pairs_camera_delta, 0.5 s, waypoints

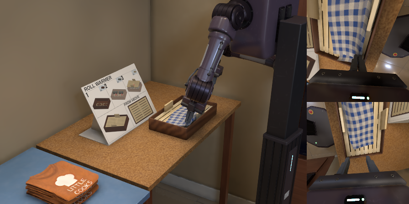R 282 -93 2212, -18 85 49, -83 -40 39, 50. L 169 89 2052, -25 83 50, 87 42 -26, 2. Base. Camera 1002, 0 -91 -41

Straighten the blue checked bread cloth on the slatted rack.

R: position x=+0 y=+0 z=+0 | L: position x=+1 y=+2 z=-2 rotation rx=+0.3 ry=-0.5 rz=+0.4 grip=+1 | base forward=+0 left=+0 turn_left=+0.0
